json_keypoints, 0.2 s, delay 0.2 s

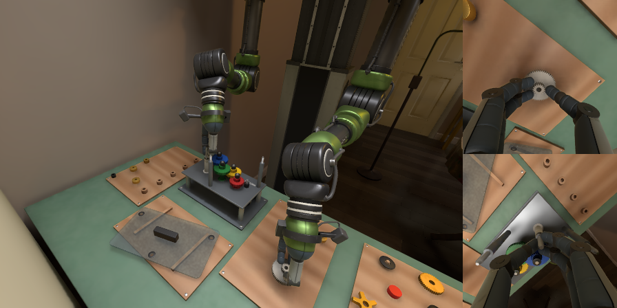R 462 -84 132, -1 -10 -100, -64 -76 8, 0, tips 0 -7 145, 12 10 147, -12 4 145. L 563 232 25, -1 0 -100, 87 49 -1, 17, tips 0 18 145, 12 -17 147, -12 -17 146. Base. Camera 853 271 459, -69 -49 -53, -61 79 6
{"right": {"points": [462.5, -72.1, 251.7, 467.9, -76.0, 131.5, 455.1, -91.3, 133.1], "thumb": [0.0, -6.9, 145.3], "index": [11.5, 9.6, 146.6], "middle": [-11.5, 4.0, 144.8]}, "left": {"points": [564.2, 232.1, 144.9, 579.7, 240.9, 24.7, 547.0, 222.7, 25.0], "thumb": [0.0, 17.6, 145.0], "index": [11.5, -17.3, 146.8], "middle": [-11.5, -16.6, 146.2]}, "base": [0.0, 0.0, 0.000]}

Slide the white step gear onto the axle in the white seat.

{"right": {"points": [462.6, -72.4, 244.9, 467.4, -76.2, 124.7, 454.6, -91.5, 126.3], "thumb": [0.0, -2.9, 143.9], "index": [11.5, 2.1, 143.9], "middle": [-11.5, 3.1, 144.5]}, "left": {"points": [564.5, 232.0, 144.7, 576.2, 238.6, 24.6, 551.2, 224.7, 24.8], "thumb": [0.0, 13.6, 146.0], "index": [11.5, -11.3, 146.9], "middle": [-11.5, -12.6, 147.2]}}
